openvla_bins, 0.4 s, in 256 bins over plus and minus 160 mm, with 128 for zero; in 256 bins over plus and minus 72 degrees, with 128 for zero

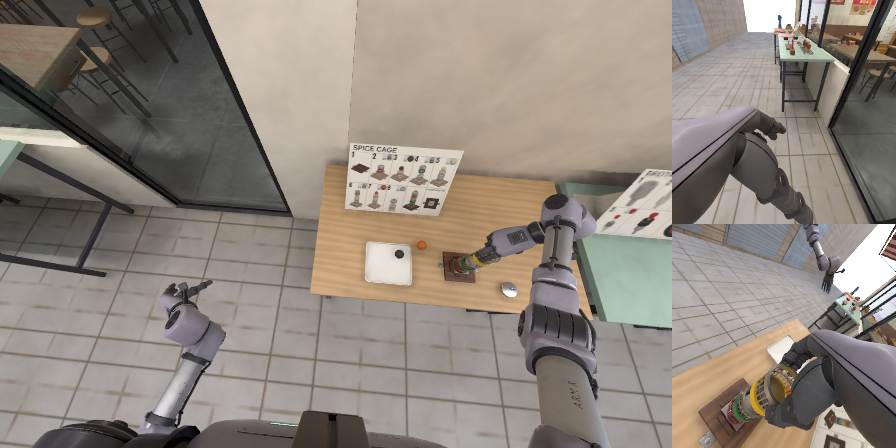R 506 101 760, 0 36 93, -97 22 -9, 51, tips 15 13 124, 23 79 125, 5 79 125, -12 43 56, -28 40 51. L -466 199 743, -1 -24 97, 98 -17 -3, 96, tips 15 12 123, 26 -105 124, 5 -106 125, -16 -106 122, -40 -102 103. Base. Camera 963, 0 -36 -93

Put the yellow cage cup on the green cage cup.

128 134 141 128 124 119 95 128 128 128 128 128 128 128 128 128 128 128 128 128 129 127 128 128 128 128 128 128 255 128 128 128 128 128 128 128 128 128 128 128 128 128 128 128 128 128 128
